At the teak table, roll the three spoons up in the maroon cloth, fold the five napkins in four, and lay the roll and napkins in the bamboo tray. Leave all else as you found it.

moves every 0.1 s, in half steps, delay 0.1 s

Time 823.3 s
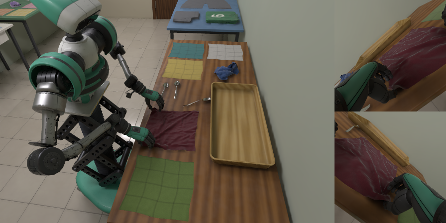C542 R466720439520598499598480495032t515523624i521571625m504571625r487571622l472573610e390658368 L476720504519598495405520525033t515477625i521429625m504429625r487429622l472427609e412666592

R496496502501500502500t500495500i500505500m500505500r500505500l500505500 L496496500t500505500i500495500m500495500r500495500l500495500
R494494501t500498500i500501500m500501500r500501500l500502500 L494494501t500502500i500498500m500498500r500498500l500499500
R493490499t500496500i500503500m500504500r500503500l500504500 L491492500t500504500i500496500m500496500r500496500l500497500
R491488500t500498500m500502500l500502500 L491488500t500502500i500498500m500498500r500498500
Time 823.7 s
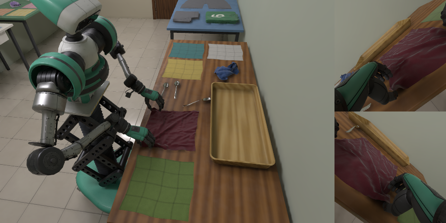C542 R465719439519598500598481495041t515519624i521575625m504575625r487576622l472578610e390658368 L475719505519598495405520525042t515481624i521425625m504425625r487424622l472422609e411665593

R491486500t500497500i500503500m500503500r500503500l500503500 L492486502t500503500i500497500m500497500r500497500l500497500
R490484503 L492484502
R492482502t500497500i500502500m500502500r500503500 L492482502t500502500i500498500m500498500r500498500l500498500
R494480501 L494480501
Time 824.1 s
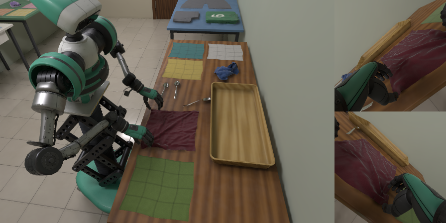C542 R464716439519598500598481495046t515516624i521578625m504578625r487578622l472581610e389657367 L474716505519598495405520525048t515484624i521422625m504422625r487421622l472420609e411664594

R496474497499500498500i500501500 L496474502
R500470496 L499470503
R502474495499500498500 L502472504499500498500
R501486497
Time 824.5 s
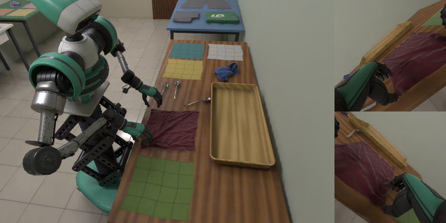C542 R463711439520598499598480495049t515514624i521579625m504579625r487580622l472581610e389655366 L473711505519598495405520525049t515485624i521421625m504421625r487420622l472419609e412663595

R499496498 L500496500
hold
hold
hold
R500494500e490502503 L500494500
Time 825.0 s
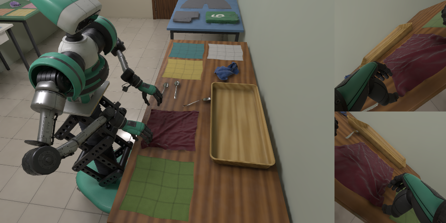C542 R463710439520598499598480495050t515514624i521579625m504579625r487580622l472581610e389654365 L473709505520598495405520525050t515485624i521421625m504421625r487420622l472419609e412662596

R500482500e478498509 L500482500e507482501
R501464502501500497500e458494520 L500464500e513460504
R501448502e434498537 L500448500501500497500e518446504
R499444503e408512562 L500444500e511446503
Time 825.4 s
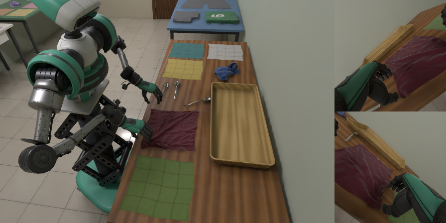C542 R463705439521598499598479495050t515514624i521579625m504579625r487580622l472581610e385653367 L473704505520598495405520525050t515485624i521421625m504421625r487420622l472419609e413659596

R496450502e401518579 L500448500500500500500e487460496
R497456499e418506577 L500454500e456478485
R498458496e448486552 L498458501e431492475
R501456497497502499500e477470525 L500460500e416500465
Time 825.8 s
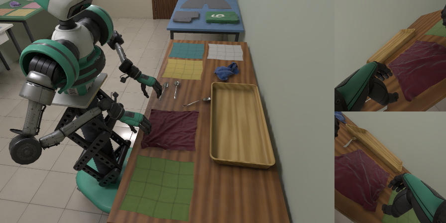C542 R463694439521598500598479496050t515514624i521579625m504579625r487580622l472581610e368655380 L473694505520598495405521525050t515485624i521421625m504421625r487420622l472419609e411650595

R502460499e492460511 L500466500e412498456
R502472499e496464505 L500478500e427494459
Le458496475
L498502501
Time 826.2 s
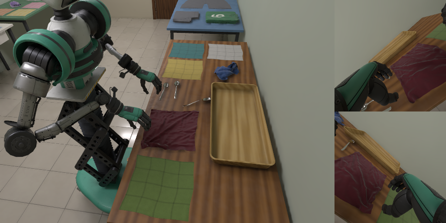C542 R463687439521598498598478495050t515514624i521579625m504579625r487580622l472581610e365648384 L473688505520598495406521525050t515485624i521421625m504421625r487420622l472419609e395649588

hold
R501496502502500499500 L501498502500500500500
hold
hold
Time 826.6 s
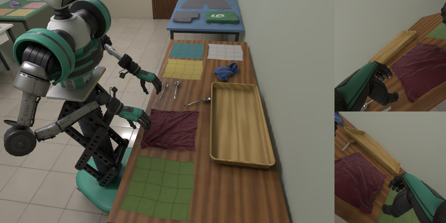C542 R463688439522598499597478495050t515514624i521579625m504579625r487580622l472581610e364648384 L473688506520598495405521525050t515485624i521421625m504421625r487420622l472419609e393649587

L503496501499498498500
L513492504497494495500
L529486512494490488500
L544478520489486479500
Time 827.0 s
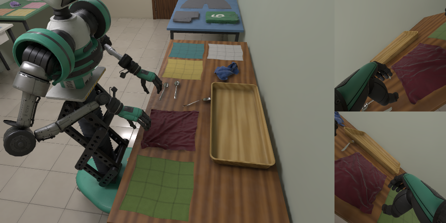C542 R463687439522598499597478495050t515514624i521579625m504579625r487580622l472581610e364648384 L475687506522597494405523523050t515485624i521421625m504421625r487420622l472419609e393649587

L555470528485482472500e489494506
L561460534481480465500e489492508
L566452540480482458500e486490507
L564442541479488455500e481488507
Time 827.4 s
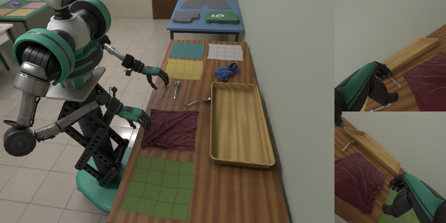C542 R463687439522598499597478495050t515514624i521579625m504579625r487580622l472581610e364648384 L487681512543589488411544508050t515485624i521421625m504421625r487420622l472419609e392648587

L558438542479494452500e479486507
L547440539480502454500e477486508
L535448532485512458500e474486507
L520462526490520467500e474484507
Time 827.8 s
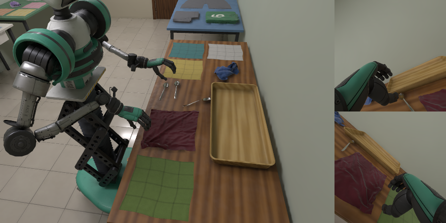C542 R463687439522598499597478495050t515514624i521579625m504579625r487580622l472581610e364648384 L498668519568569478428570498050t515485624i521421625m504421625r487420622l472419609e388645589

L508480523497528477500e472482508
L497504524502532490500
L489528531509530504500e475480508
L483548541513526516500e476478510
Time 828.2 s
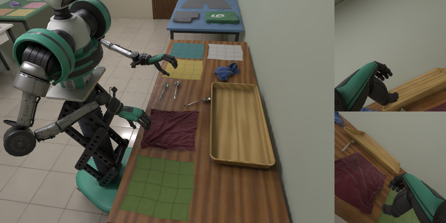C542 R463687439522598499597478495050t515514624i521579625m504579625r487580622l472581610e364648384 L500665524571560463439578510050t515485624i521421625m504421625r487420622l472419609e383642591

L479566554518520527500e478476509
L478578570523512535500e481476510
L477580586525502539500e481478507
L477576598526494541500e480482506
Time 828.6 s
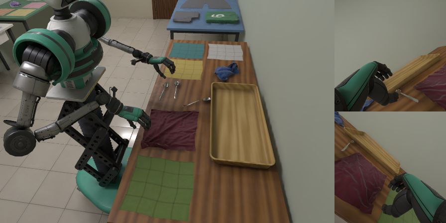C542 R463687439522598499597478495050t515514624i521579625m504579625r487580622l472581610e364648384 L495680536553577465427563527050t515485624i521421625m504421625r487420622l472419609e379637593

L477568602525486539500e481484503
L480554601524482533500e485486501
L481542593521480527500e487488500
L484532581518480522500e488492499
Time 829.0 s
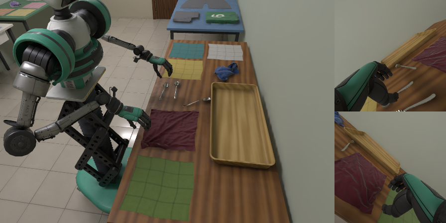C542 R463687439522598499597478495050t515514624i521579625m504579625r487580622l472581610e364648384 L490693556534592483412538528050t515485624i521421625m504421625r487420622l472419609e376633595

L488522563516484517500e491496500
L492512540510488511500e495498498
L497504520
hold
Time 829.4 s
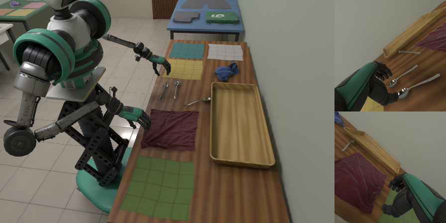C542 R463687439522598499597478495050t515514624i521579625m504579625r487580622l472581610e364648384 L487698568525597494406526521050t515485624i521421625m504421625r487420622l472419609e374631595

hold
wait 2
R504498498501500497500
R511492499503504492500
R520484499504506487500
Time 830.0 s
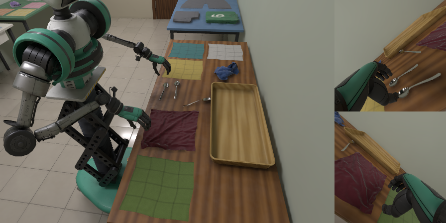C542 R463687439522597499597478495050t515514624i521579625m504579625r487580622l472581610e364648384 L487697568525597494406526521050t515485624i521421625m504421625r487420622l472419609e374631595

R529474499509508479500e500504504
R538464498513510473500e501502502
R545454499518512466500e500504504
R548442502520510460500e497506508
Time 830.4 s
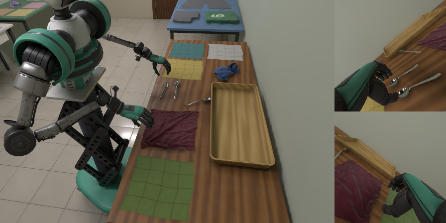C542 R469683439535594503593466488050t515514624i521579625m504579625r487580622l472581610e364648385 L487698568525597494406526521050t515485624i521421625m504421625r487420622l472419609e374631595

R546434505524508456500e496506509
R544426511527504452500e495506512
R539420518528498449500e494508514
R531418524528490449500e493508517
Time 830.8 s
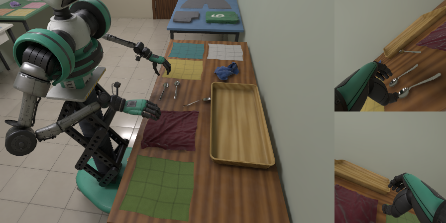C542 R479669441560578515579444476050t515514624i521579625m504579625r487580622l472581610e364650386 L487697568525597494406526521050t515485624i521421625m504421625r487420622l472419609e374631595

R520420535530482453500e493510517
R509428543528474458500e493510517
R499440550524466465500e492510520
R489456557520462474500e492510520
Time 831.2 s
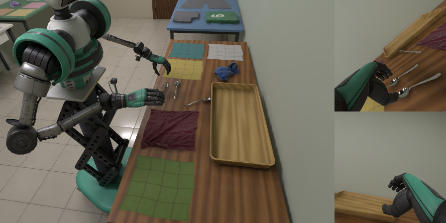C542 R484652448578551536561427470050t515514624i521579625m504579625r487580622l472581610e363651389 L487697568525597494406526521050t515485624i521421625m504421625r487420622l472419609e374631595

R482478561515458485500e492510520
R477500559507456496500e493510522
R474520554491458505500e491510521
R475536542477464512500e491508521
